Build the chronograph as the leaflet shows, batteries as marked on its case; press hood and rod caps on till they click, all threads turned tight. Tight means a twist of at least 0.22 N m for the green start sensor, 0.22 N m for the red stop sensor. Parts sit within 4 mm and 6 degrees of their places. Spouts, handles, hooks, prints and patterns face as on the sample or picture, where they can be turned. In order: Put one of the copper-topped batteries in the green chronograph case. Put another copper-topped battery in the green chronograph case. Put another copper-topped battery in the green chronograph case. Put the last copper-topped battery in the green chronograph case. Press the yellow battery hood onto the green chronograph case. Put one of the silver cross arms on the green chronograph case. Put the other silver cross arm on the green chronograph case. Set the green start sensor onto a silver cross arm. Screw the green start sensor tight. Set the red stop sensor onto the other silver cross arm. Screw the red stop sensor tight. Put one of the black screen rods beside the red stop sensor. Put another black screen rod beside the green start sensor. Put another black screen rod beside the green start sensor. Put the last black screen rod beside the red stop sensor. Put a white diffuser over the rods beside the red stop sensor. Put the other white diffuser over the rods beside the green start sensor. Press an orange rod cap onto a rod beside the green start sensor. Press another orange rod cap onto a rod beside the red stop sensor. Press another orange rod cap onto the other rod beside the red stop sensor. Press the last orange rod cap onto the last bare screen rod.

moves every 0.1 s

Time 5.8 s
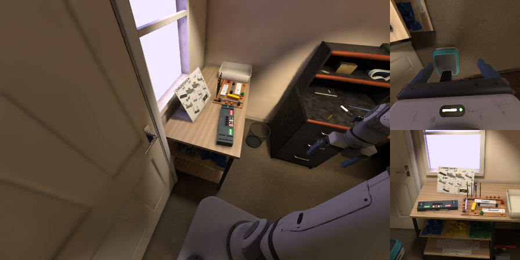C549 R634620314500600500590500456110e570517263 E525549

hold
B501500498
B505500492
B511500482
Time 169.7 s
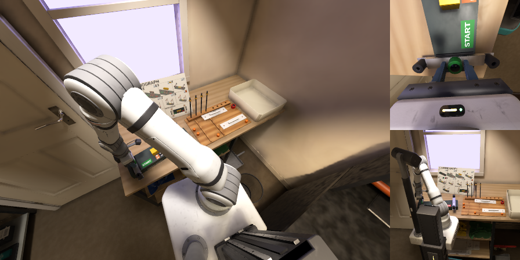C553 R412675323500600500568500427042e458538304 E477554

R500500500500446500500
R500500500500446500500
R500499500500445500500
R500499500500445500500
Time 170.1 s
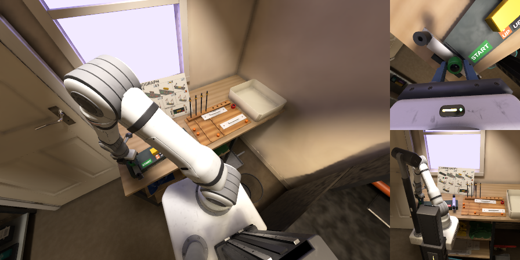C553 R412675323500600500600500499042e458537303 E477554

R500500500500445500500
R500500500500446500500
R500500500500446500500
R500500500500445500500
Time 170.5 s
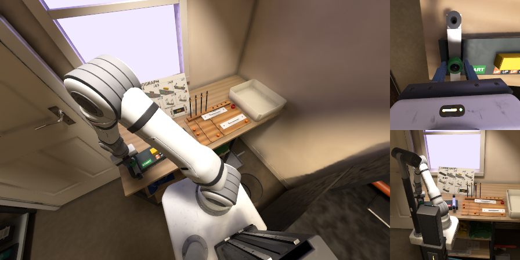C553 R412675323499600500570500572042e458537304 E477554

R500500500500445499500
R500500500500445499500
R500499500500445500500
R501499500500446500500
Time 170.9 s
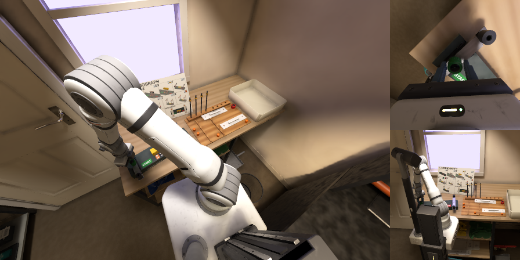C553 R412675323500600500495500600042e458538304 E477554

R501500500500446500500
R500500499500445500500
R500500500500445500500
R500500500500446500500
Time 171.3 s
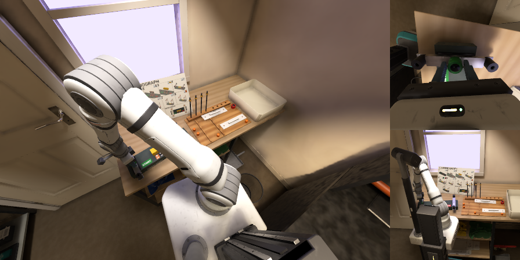C553 R412675323500600500424500565042e458538303 E477554

R500500500500446500500
R500500500500445500500
R500499500500445500500
R500499500500445500500
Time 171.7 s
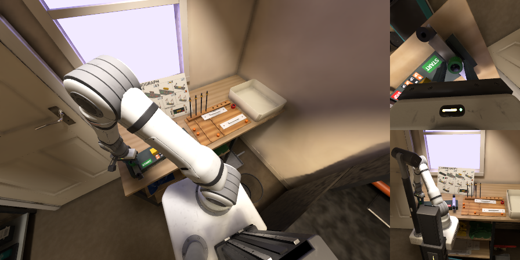C553 R412675323500600500400500499042e458538303 E477554

R500500500500445500500
R500500500499446500500
R500500500499458500500
R500500500500479500500
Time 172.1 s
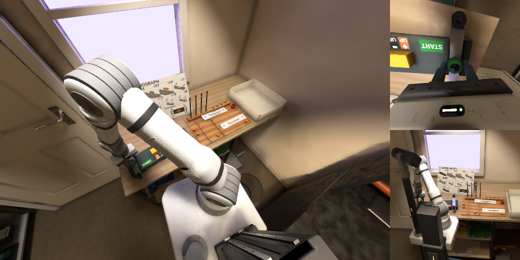C553 R412675323500600500434500425042e458538304 E477554

hold
hold
R500499500500500500460
R500499500500500500460
